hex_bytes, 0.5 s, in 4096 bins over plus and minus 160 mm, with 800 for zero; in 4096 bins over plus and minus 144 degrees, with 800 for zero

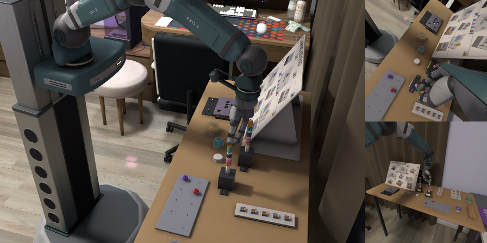R 142 659 833, -31 80 -52, 40 60 69, 6, tips 14 35 124, 25 56 125, 6 56 124. Camera 828, 1 58 81, 100 -1 0

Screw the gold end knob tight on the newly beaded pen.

7DC7F180C8009E2A84FFF800800800800800800800800800
